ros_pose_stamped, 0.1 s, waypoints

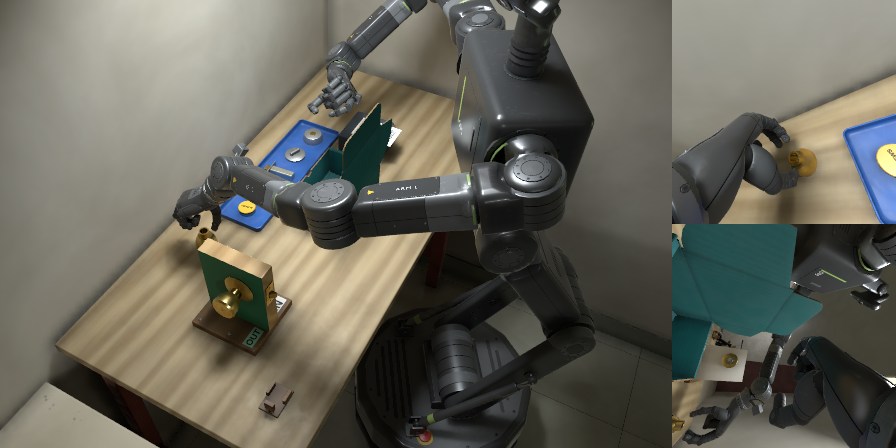R 350 -254 1034, 68 71 -19, -62 69 38, 29, tips 15 16 107, 16 78 107, 6 43 74, -10 41 66, -22 39 60. L 628 -64 874, 0 0 -100, -97 24 0, 43, tips 15 -18 124, 24 -76 125, 6 -76 125, -10 -41 66, -21 -39 60. Base. Camera 343 919 1939, -2 -67 -74, -100 3 0
right_pose: {position: {x: 0.3500, y: -0.2538, z: 1.0339}, orientation: {x: -0.158, y: 0.755, z: 0.361, w: 0.524}}
right_gripper: {position: 0.0294}
right_thumb: {thumb_x: 0.0152, thumb_y: 0.0164, thumb_z: 0.1067}
right_index: {index_x: 0.0159, index_y: 0.0784, index_z: 0.1073}
right_middle: {middle_x: 0.0064, middle_y: 0.0433, middle_z: 0.0743}
right_ring: {ring_x: -0.0101, ring_y: 0.0406, ring_z: 0.0664}
right_little: {little_x: -0.0217, little_y: 0.0388, little_z: 0.0598}
left_pose: {position: {x: 0.6277, y: -0.0637, z: 0.8739}, orientation: {x: -0.617, y: 0.787, z: 0.000, w: 0.000}}
left_gripper: {position: 0.0430}
left_thumb: {thumb_x: 0.0148, thumb_y: -0.0180, thumb_z: 0.1240}
left_index: {index_x: 0.0237, index_y: -0.0763, index_z: 0.1252}
left_middle: {middle_x: 0.0060, middle_y: -0.0757, middle_z: 0.1253}
left_ring: {ring_x: -0.0101, ring_y: -0.0406, ring_z: 0.0664}
left_little: {little_x: -0.0215, little_y: -0.0392, little_z: 0.0601}
base: {forward: 0.0000, left: 0.0000, turn_left: 0.000}

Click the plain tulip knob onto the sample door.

right_pose: {position: {x: 0.3499, y: -0.2538, z: 1.0338}, orientation: {x: -0.158, y: 0.756, z: 0.365, w: 0.520}}
right_gripper: {position: 0.0296}
right_thumb: {thumb_x: 0.0153, thumb_y: 0.0162, thumb_z: 0.1067}
right_index: {index_x: 0.0159, index_y: 0.0784, index_z: 0.1072}
right_middle: {middle_x: 0.0064, middle_y: 0.0440, middle_z: 0.0726}
right_ring: {ring_x: -0.0102, ring_y: 0.0406, ring_z: 0.0649}
right_little: {little_x: -0.0214, little_y: 0.0388, little_z: 0.0598}
left_pose: {position: {x: 0.6277, y: -0.0648, z: 0.8617}, orientation: {x: -0.617, y: 0.787, z: 0.000, w: 0.001}}
left_gripper: {position: 0.0375}
left_thumb: {thumb_x: 0.0147, thumb_y: -0.0205, thumb_z: 0.1240}
left_index: {index_x: 0.0237, index_y: -0.0723, index_z: 0.1252}
left_middle: {middle_x: 0.0060, middle_y: -0.0718, middle_z: 0.1253}
left_ring: {ring_x: -0.0103, ring_y: -0.0407, ring_z: 0.0657}
left_little: {little_x: -0.0214, little_y: -0.0386, little_z: 0.0597}
base: {forward: 0.0001, left: 0.0004, turn_left: 0.000}
